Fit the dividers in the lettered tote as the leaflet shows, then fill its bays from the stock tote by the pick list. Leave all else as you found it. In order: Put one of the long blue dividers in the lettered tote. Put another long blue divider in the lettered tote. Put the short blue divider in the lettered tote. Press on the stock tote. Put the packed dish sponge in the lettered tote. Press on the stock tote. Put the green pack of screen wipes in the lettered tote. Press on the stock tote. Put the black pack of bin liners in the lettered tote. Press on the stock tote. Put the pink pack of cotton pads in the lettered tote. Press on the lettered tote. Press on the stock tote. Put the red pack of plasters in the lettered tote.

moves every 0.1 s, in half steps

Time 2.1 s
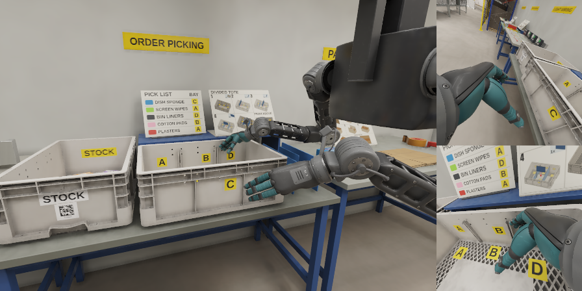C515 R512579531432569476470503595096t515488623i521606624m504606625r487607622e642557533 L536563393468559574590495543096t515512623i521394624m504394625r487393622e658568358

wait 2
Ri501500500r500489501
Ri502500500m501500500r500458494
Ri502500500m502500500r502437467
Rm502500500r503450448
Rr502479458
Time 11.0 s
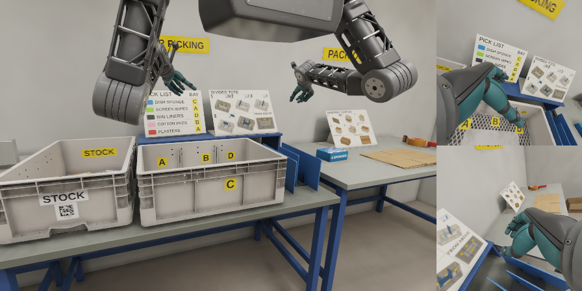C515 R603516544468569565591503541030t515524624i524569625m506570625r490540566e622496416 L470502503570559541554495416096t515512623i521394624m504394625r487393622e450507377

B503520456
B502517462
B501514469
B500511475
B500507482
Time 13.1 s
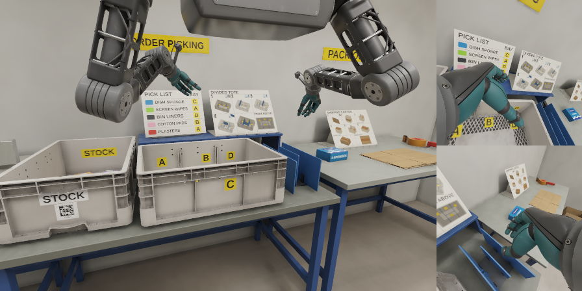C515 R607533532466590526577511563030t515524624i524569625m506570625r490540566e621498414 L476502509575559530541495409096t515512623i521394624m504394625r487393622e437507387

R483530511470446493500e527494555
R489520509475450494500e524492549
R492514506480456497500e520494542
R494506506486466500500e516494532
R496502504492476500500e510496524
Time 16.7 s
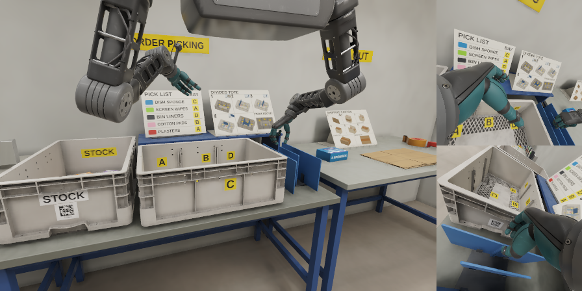C515 R583569533507599492401506492030t515524624i524569625m506570625r490540566e615499457 L476502509575559530541495409096t515512623i521394624m504394625r487393622e437507387

R490506507510474510500
R490502507509480508500
R493502504507486507500
R496502501503490506500
hold
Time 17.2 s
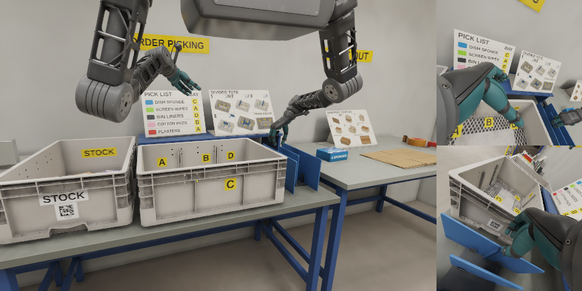C515 R581570535500600500403500475030t515524624i524569625m506570625r490540566e613499460 L476502509575559530541495409096t515512623i521394624m504394625r487393622e437507387

R499500501
hold
hold
R500502500
R501510501
R501520501
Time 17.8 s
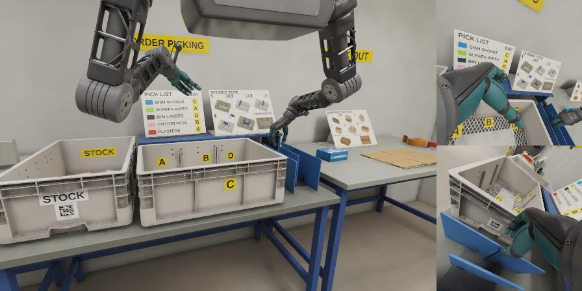C515 R581572535500600500403500475030t515524624i524569625m506570625r490540566e613499461 L476502509575559530541495409096t515512623i521394624m504394625r487393622e437507387

R503540506501500499500
R504556507
R503564506
R501564501
R500550500
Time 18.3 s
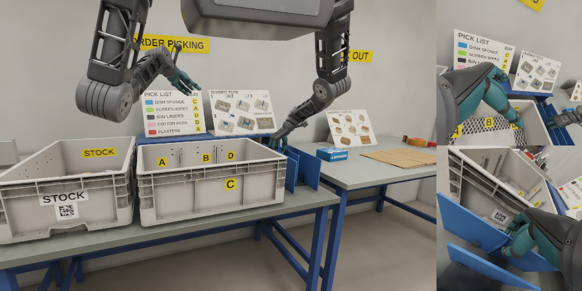C515 R581586536500600500403500475030t515524624i524569625m506570625r490540566e607499466 L476502509575559530541495409096t515512623i521394624m504394625r487393622e437507387

R500530500
R501514501
hold
R500500500
Rt500504500i500495500m500496500
hold
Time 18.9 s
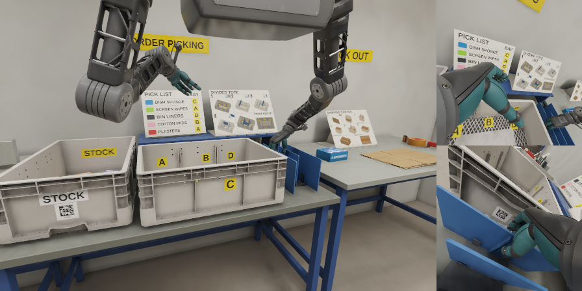C515 R581589536500600500403501475029t515525624i524568625m506569625r490540566e605499468 L476502509575559530541495409096t515512623i521394624m504394625r487393622e437507387

Rt500504500i500495500m500496500
Rt500503500i500495500m500496500
Rt500503500i500495500m500496500
Rt500503500i500495500m500496500
Rt500503500i500495500m500496500
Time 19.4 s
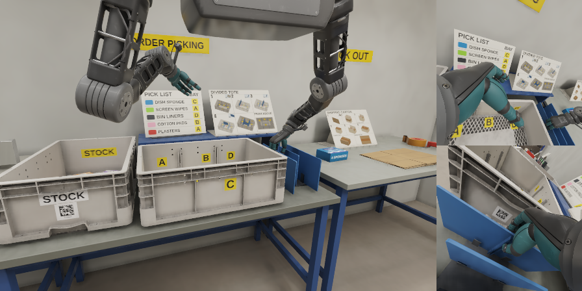C515 R581589536501600500403501475017t515530624i524561625m506563625r490540566e605499468 L476502509575559530541495409096t515512623i521394624m504394625r487393622e437507387

Rt500503500i500495500m500496500
Rt500499500i500499500m500496500
Rm500496500
Rm500498500
Rt500506499i499496499m500500499r500500499
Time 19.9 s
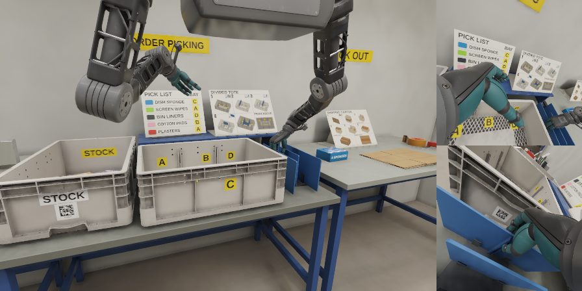C515 R581589536500600500403501475013t515529624i524558626m506557625r490540566e605499468 L476502509575559530541495409096t515512623i521394624m504394625r487393622e437507387

Rt501511497i499494498m500498498r500500497
Rt501512497i499494498m500497498
R500498500i499494498r500500497
R500490500r500500497
R500478500
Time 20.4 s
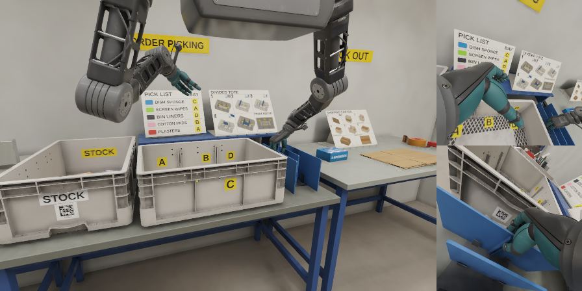C515 R581588536501600500403501475011t515532624i524557626m506558625r490540562e605499468 L476502508575559530541495409096t515512623i521394624m504394625r487393622e437507387

R501458501i499493498r500500497
R501436501
R501416501r500501497
R500402503
R499396501
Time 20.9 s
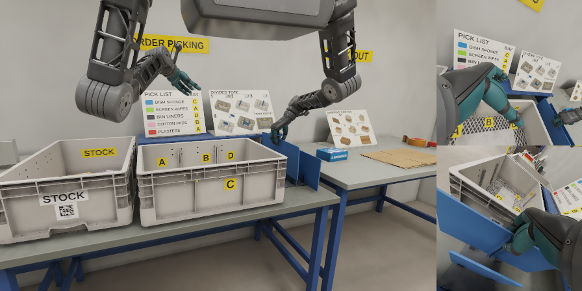C515 R581571536501600501403501475010t515532624i524557626m506558625r490541558e613498461 L476502508575559530540495409096t515512623i521394624m504394625r487393622e437507387

R499396501r500501498
R500396500
R500396500
R500398500r500501499
R500400500
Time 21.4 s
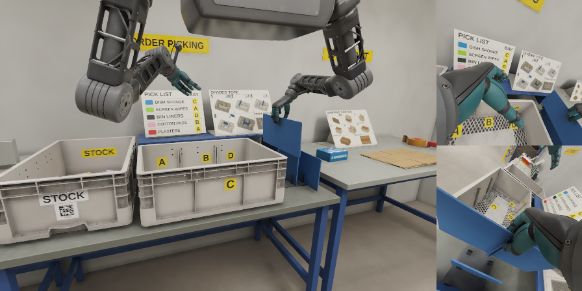C515 R581544536501600501403501475010t515532624i524557626m506558625r490542556e621495459 L476502508575559530540495409096t515512623i521394624m504394625r487393622e437507387

R499410501
R499426501
R500450500
R501468501
R500484500
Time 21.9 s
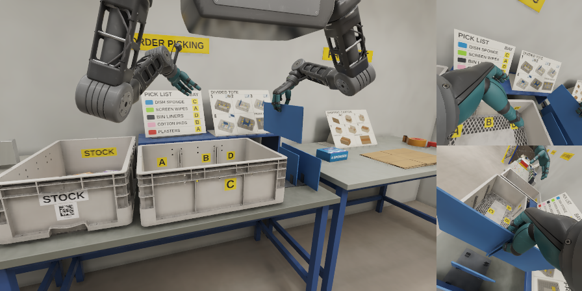C515 R581527536500600500403500475010t515532624i524557626m506558625r490543556e624492461 L476502508575559530541495409096t515512623i521394624m504394625r487393622e437507387

hold
hold
Rt503509498
L500498500
R497500500 L496486499501500501500
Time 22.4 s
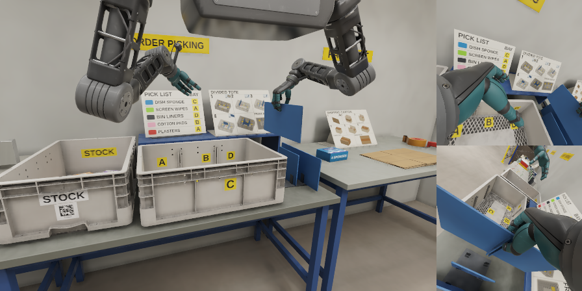C515 R581527536500600500403500475011t516532624i524557626m506558625r490543556e624492461 L476502508575559530541495409096t515512623i521394624m504394625r487393622e437507387

R493500499 L487472499503502506500
R483498494 L470464496509508514500
R472498489 L453464493517512523500
R455498480 L446474489520514528500
R439500476 L446482489520514531500
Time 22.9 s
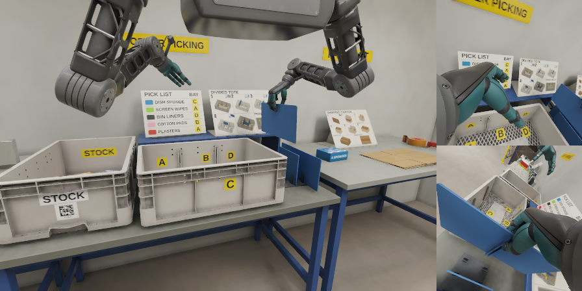C515 R574527533500600500403500475011t516532624i524557626m506558625r490543556e622494460 L466494507566568532532513406096t515512623i521394624m504394625r487393622e427504387

R422498470501498501500 L448488490520514531500
R411498465 L446494489520516531500
R402500459 L446498489518516530500
R400500459 L446498489517518531500
R398498461t501510497i498493497m500497499 L448498490517518531500
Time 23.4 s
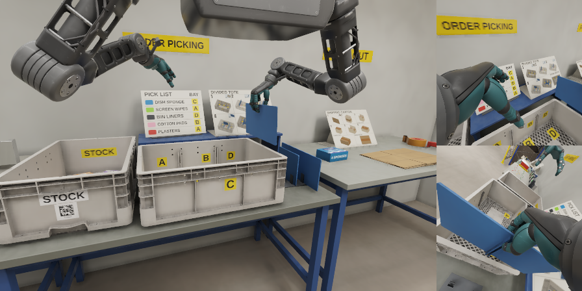C515 R552527524500600501403500474011t516532624i524557626m506558625r490543556e615499458 L452493504552578535513533407096t515512623i521394624m504394625r487393622e412493380

R398498461500500503500 L448498490514518531500
R398498458 L448500490514518531500
R398498458e448522499 L446498489514518531500
R398498458e442520499 L448500487513520533500
R398498461501498501500e442516502 L448498490513520533500e465446485
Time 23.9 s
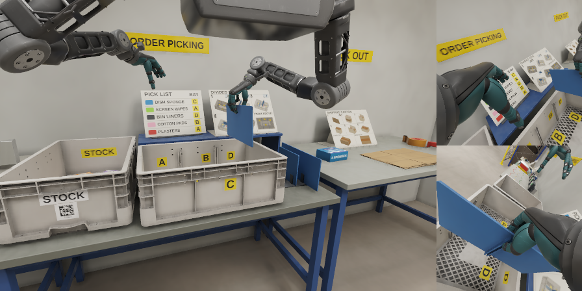C515 R522527512499600501404499474010t516532624i524557626m506558625r490543556e603504458 L436493501532586539483546413096t515512623i521394624m504394625r487393622e399478374

R398498461e442514502 L446500492510520533500e470452487
R400500459e439514502 L448500490509520531500
R398498458e438512500 L446500489509520534500
R398498458500498503500e439506504 L448498490509522534500
R398496461e456496524 L449500489506522534500
